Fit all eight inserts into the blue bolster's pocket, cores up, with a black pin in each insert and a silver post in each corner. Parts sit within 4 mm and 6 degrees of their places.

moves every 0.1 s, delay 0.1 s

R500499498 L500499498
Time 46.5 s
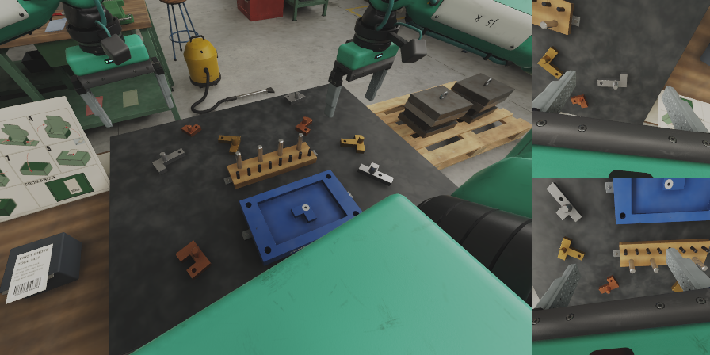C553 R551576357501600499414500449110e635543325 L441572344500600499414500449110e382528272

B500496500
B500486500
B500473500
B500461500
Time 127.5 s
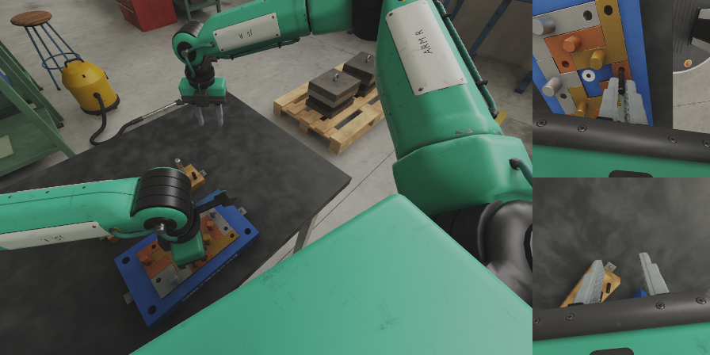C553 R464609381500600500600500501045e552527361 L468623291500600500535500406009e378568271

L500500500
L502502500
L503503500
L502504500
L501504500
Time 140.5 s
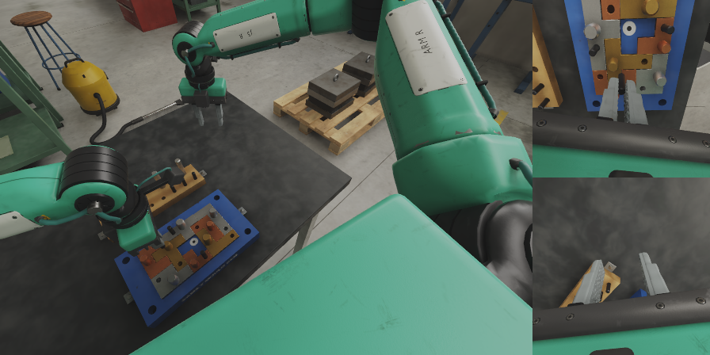C553 R464609381500600500600500501045e552527361 L449616293500600500550500414009e364562256

L510516489
L504513495
L502507498
hold
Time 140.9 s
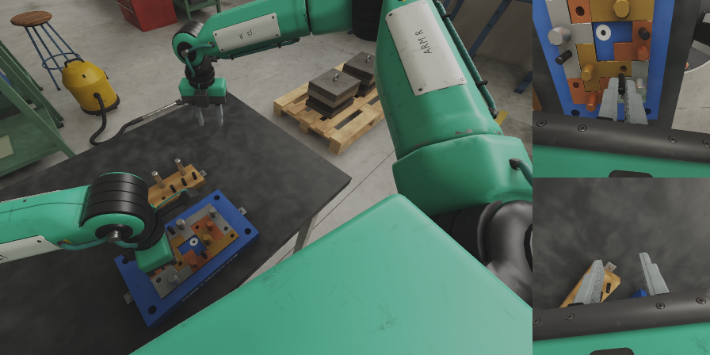C553 R464609381500600500600500501045e552527361 L454622288500600500550500414009e366567258

hold
hold
L501501499
L502502500
L503503501
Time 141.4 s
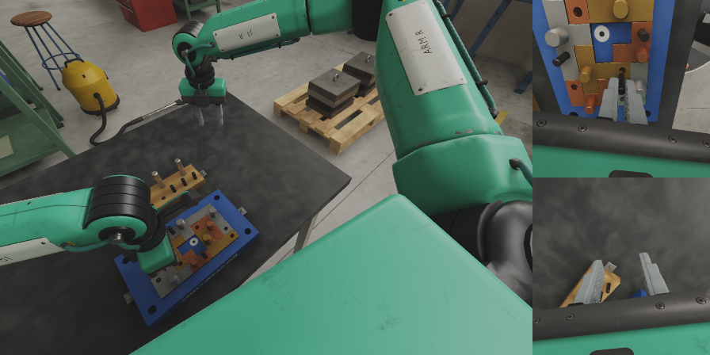C553 R464609381500600500600500501045e552527361 L455623288500600500550500414009e367568258

L503504500
L502504499
L501504499
L500504499
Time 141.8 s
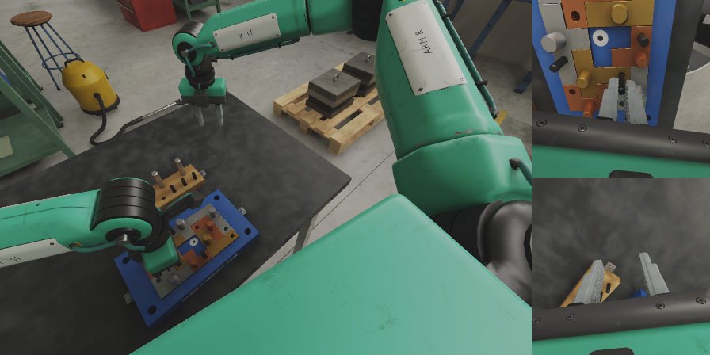C553 R464609381500600500600500501045e552527361 L455625288500600500550500414009e367569259

L500504499
L500504499
L500504499
L500504499
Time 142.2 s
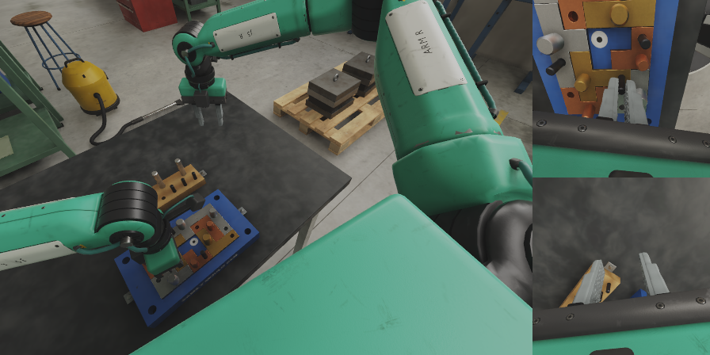C553 R464609381500600500600500501045e552527361 L455627288500600500551500414009e367570259

hold
L500499499
hold
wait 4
L500499499500500500510
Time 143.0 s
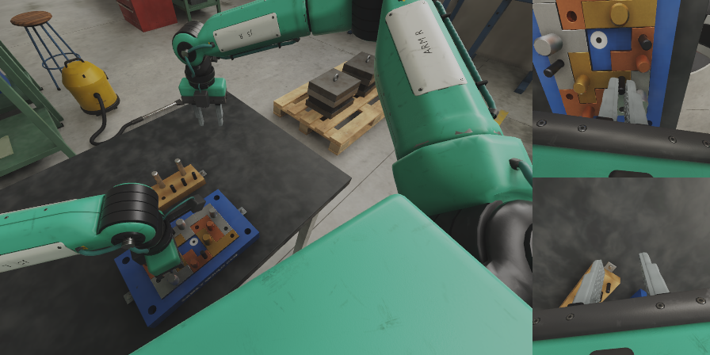C553 R464609381500600500600500501045e552527361 L455628288500600500551500414009e367571258

L501499499500500500508
hold
L500494499
L500486499
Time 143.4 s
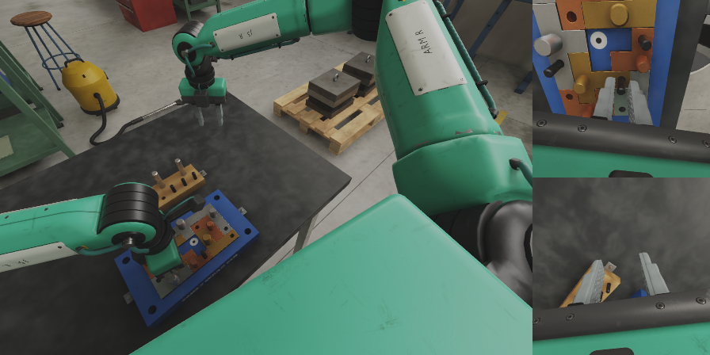C553 R464609381500600500600500501045e552527361 L456628288500600500551500414017e368571259

L498483501
L493485504500500500507
L484489510
L475493516
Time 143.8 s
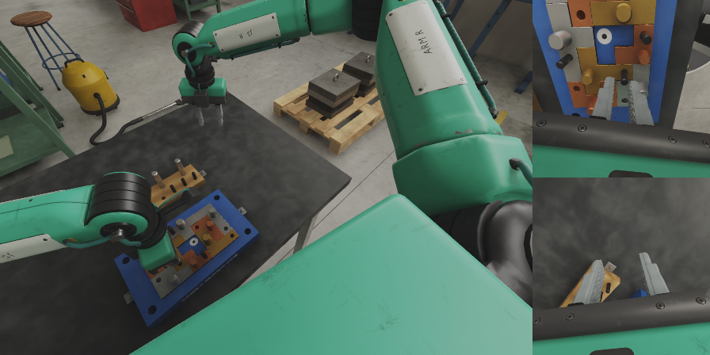C553 R464609381500600500600500501045e552527361 L454622289500600500550500414024e366567258

L468496521
L462499524
L460501525
L460503526
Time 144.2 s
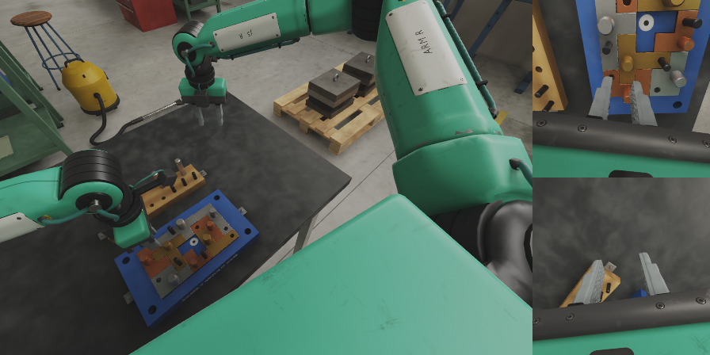C553 R464609381500600500600500501045e552527361 L440620299500600500550499414024e361565250

L461504526
L463505524
L467506521e497498494
L473507518
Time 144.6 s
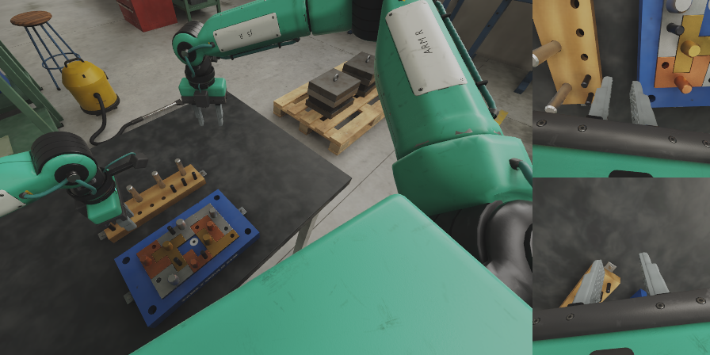C553 R464609381500600500600500501045e552527361 L423623310500600499550499414024e358565243

L480507513
L488509507
L494507503
hold
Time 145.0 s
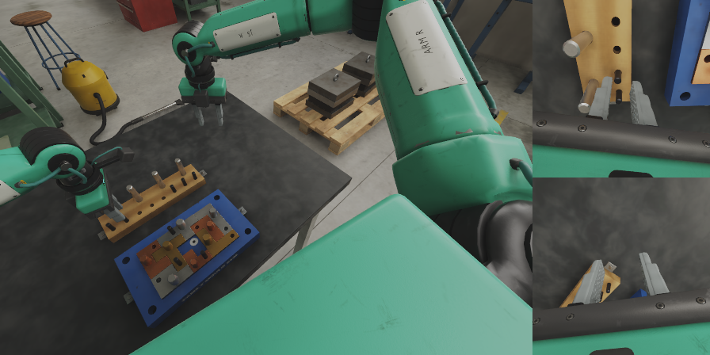C553 R464609381500600500600500501045e552527361 L413626316500600499550499414024e357565242

hold
L501500500
L501503500
L501507499
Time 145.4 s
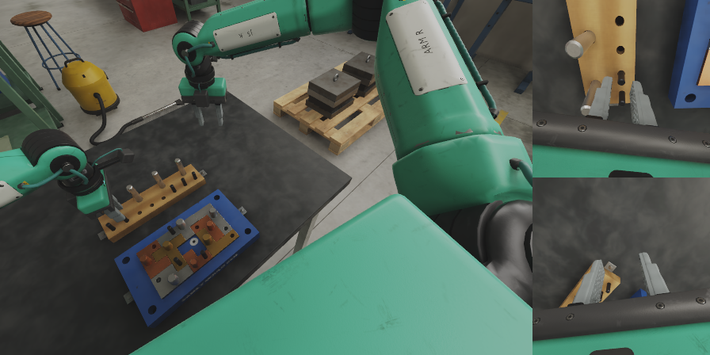C553 R464609381500600500600500501045e552527361 L413627317500600500551500414024e357565242

L500509499
L500509499500500500496
L501507499
L501505499
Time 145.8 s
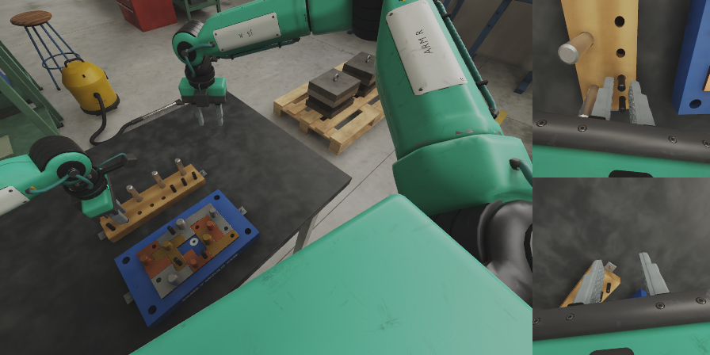C553 R464609381500600500600500501045e552527361 L413632317500600500550500414020e358567242

L501503500
hold
hold
L500499499501500500480
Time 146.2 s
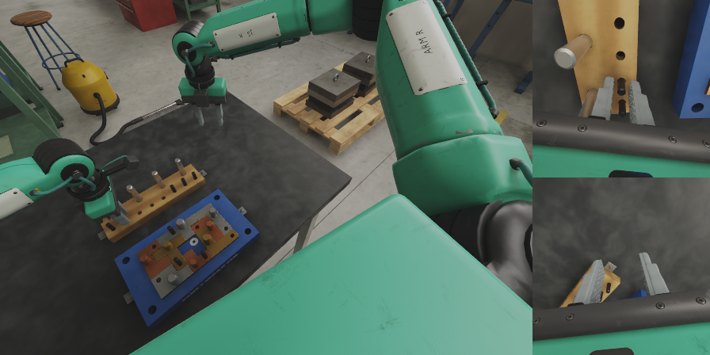C553 R464609381500600500600500501045e552527361 L413633317500600500550499414020e358568242

hold
hold
hold
L500497499
L501489499
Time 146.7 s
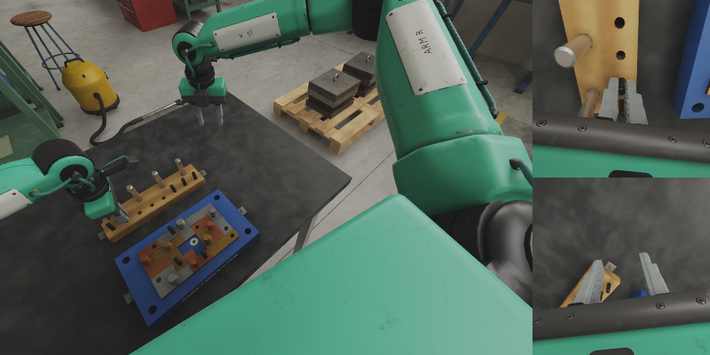C553 R464609381500600500600500501045e552527361 L413633317500600500550500414009e358568242

L502480499
L505477496
L510479491
L519483483
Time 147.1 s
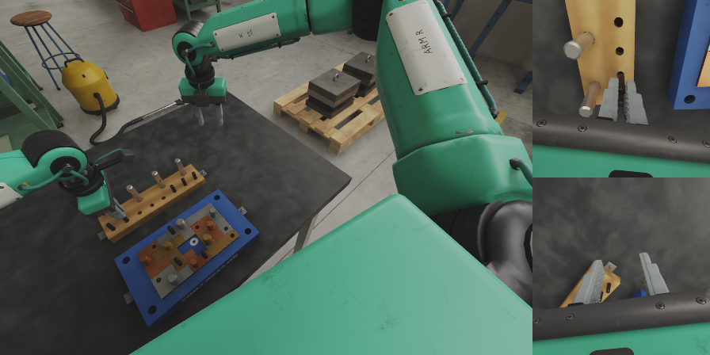C553 R464609381500600500600500501045e552527361 L414626316500600501551500414009e357565242

L529488476
L534491473
L535494472
L531498475e505500509
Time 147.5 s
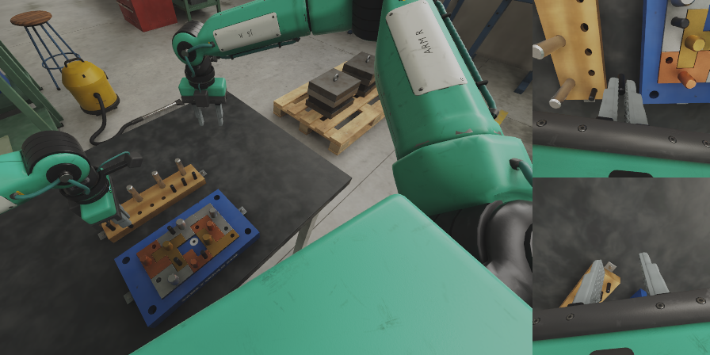C553 R464609381500600500600500501045e552527361 L425621307500600501551501414009e357564242

L525502479e504500508
L517506485
L510508491
L505505496
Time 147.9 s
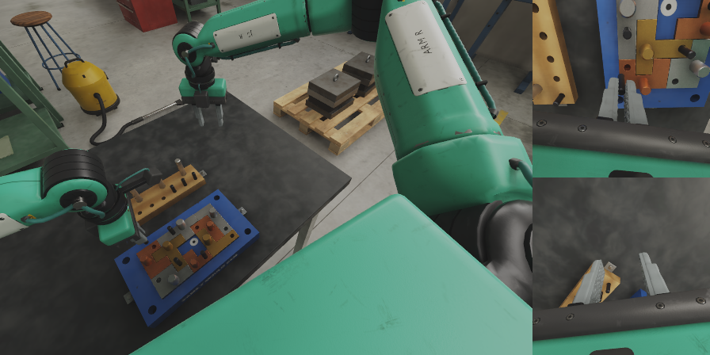C553 R464609381500600500600500501045e552527361 L435622298500600501550500414009e359565245

hold
hold
hold
L501500500
L503502501
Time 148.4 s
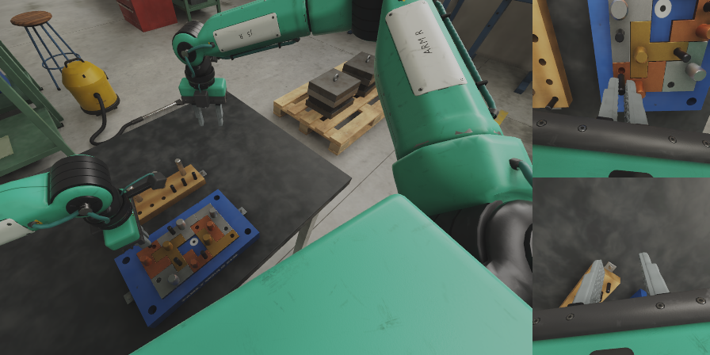C553 R464609381500600500600500501045e552527361 L437623298500600500551500414009e359566246

L503504501
L502504500
L502504500
L501504499
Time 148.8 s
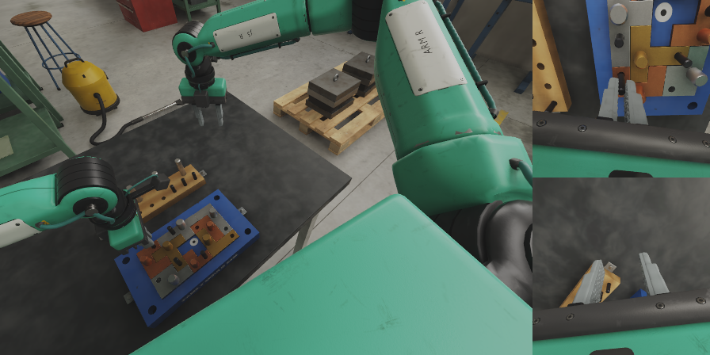C553 R464609381500600500600500501045e552527361 L438625298500600500550500414009e360567247

L500504499
L500504499
L501504499
L501504499
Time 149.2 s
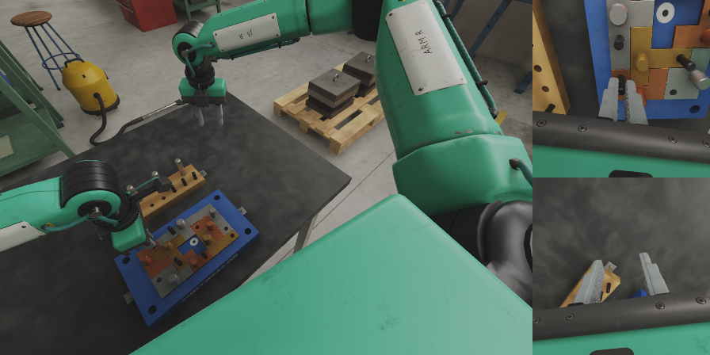C553 R464609381500600500600500501045e552527361 L438627298500600500550500414009e360568247

L501504499
hold
hold
L500500499500500500510
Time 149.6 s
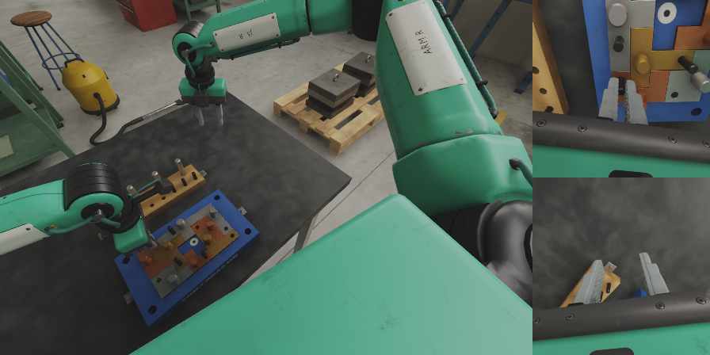C553 R464609381500600500600500501045e552527361 L438629298500600500551500414009e360569247

L500500499500500500508
hold
hold
L501497500
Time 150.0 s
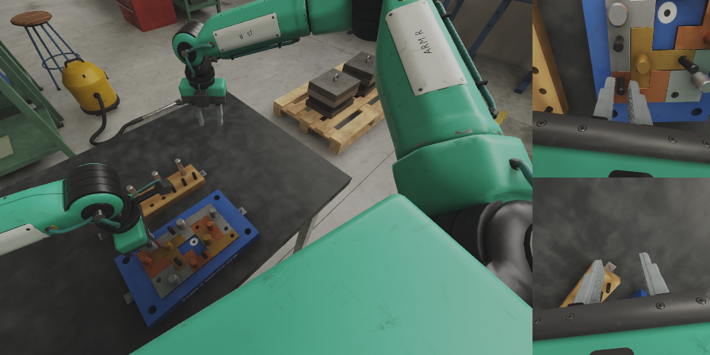C553 R464609381500600500600500501045e552527361 L438629298500600500550500414017e360569247

L501488500
L499481500500500500507
L492482502
L484486505
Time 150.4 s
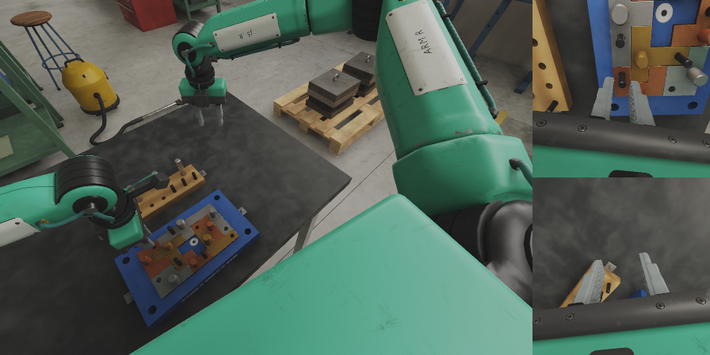C553 R464609381500600500600500501045e552527361 L437624299500600500550500414024e360567247

L472492510
L462498514
L457502517
L458505517
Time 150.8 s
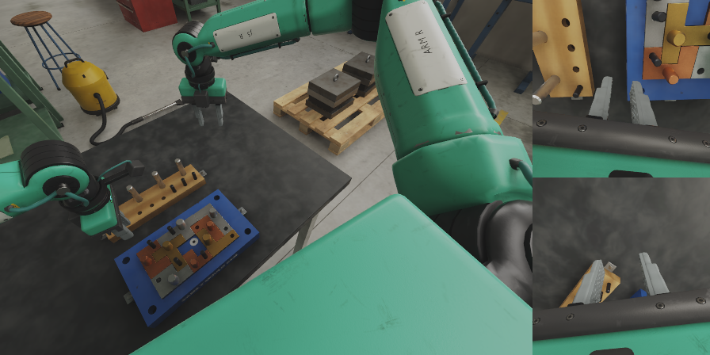C553 R464609381500600500600500501045e552527361 L423621304500600500551500414024e357564240

L464507514
L471509511
L481511507
L490510504
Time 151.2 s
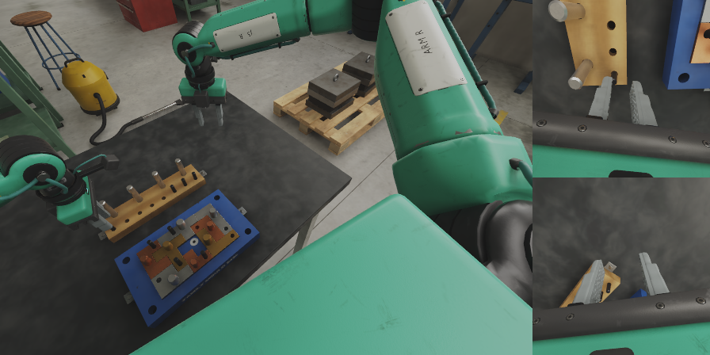C553 R464609381500600500600500501045e552527361 L408625310501600500551500414024e354565234

L496505501
hold
L501500499
hold
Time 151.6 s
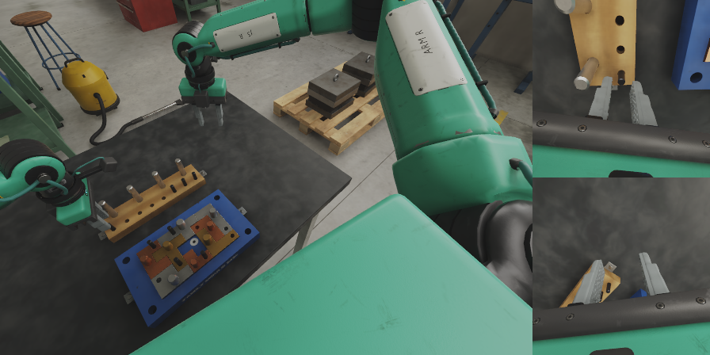C553 R464609381500600500600500501045e552527361 L406627311500600500550500414024e354566233

hold
hold
L501503499
L501507499e501499503
L501509499e501500503
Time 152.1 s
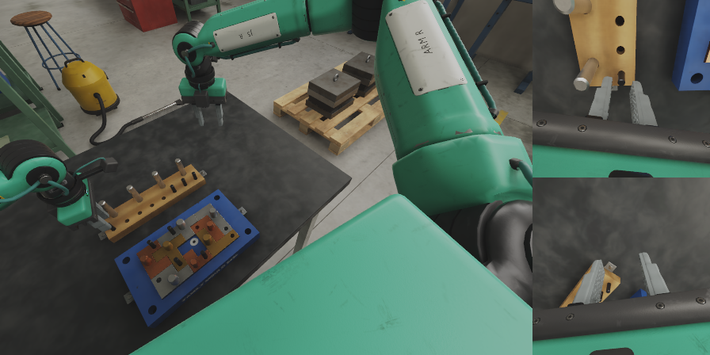C553 R464609381500600500600500501045e552527361 L406628311500600500550500414024e354566233

L501508500500500500496e502506503
L501507500e502506503
L501505499
L501502499
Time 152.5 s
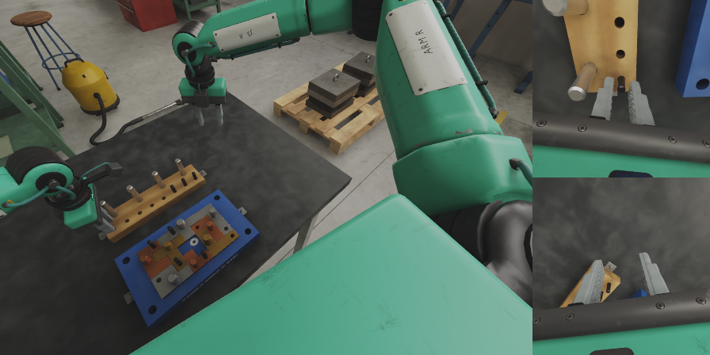C553 R464609381500600500600500501045e552527361 L406632311500600500551500414020e355567234

hold
L501500499500500501480
hold
hold
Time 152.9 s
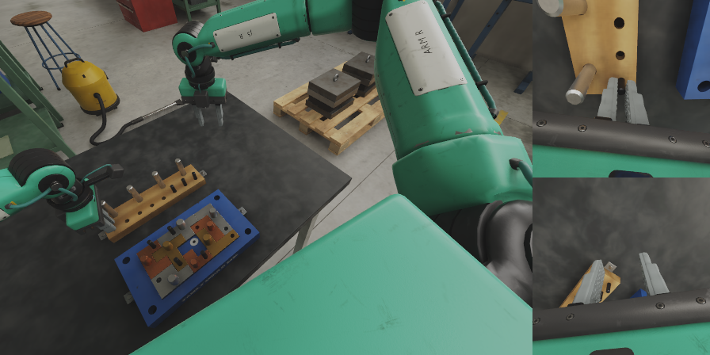C553 R464609381500600500600500501045e552527361 L407633311500600500551500414009e355568234

hold
L500497499
L500487499
L501476499
L505472496
